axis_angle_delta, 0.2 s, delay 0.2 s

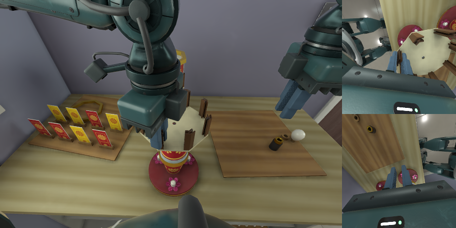R 381 -209 282, 0 -1 -100, -100 3 0, 15. L 290 53 259, 0 1 -100, 95 -31 0, 12. Base. Head 6 41. Camera 113 9 482, 75 8 -66, 11 -99 0

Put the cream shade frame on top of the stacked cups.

right gripper: 1.5
left position: 0.0 0.0 -0.6; rotation: -0.62 -0.78 0.00 0.7; gripper: 0.0
base: 0.0 0.0 0.0
head: -0.1 0.0
